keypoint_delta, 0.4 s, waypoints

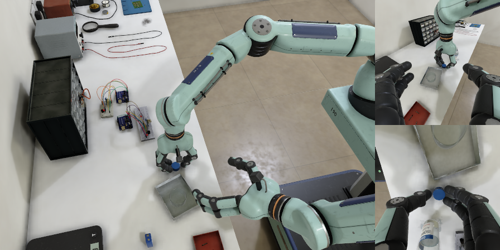R -39 940 581, 0 100 0, -99 0 -13, 27, tips 0 -25 177, 15 25 178, -15 24 178. L 81 745 411, -67 43 61, 67 -1 74, 121, tips 0 72 177, 15 -71 178, -15 -71 178. Camera 962, 0 78 63, 100 0 0

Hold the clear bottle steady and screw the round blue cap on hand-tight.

R500502501478501496520501502t500505500i500497500m500494500 L493508513501500502496499495t500502499i500498500m500498500
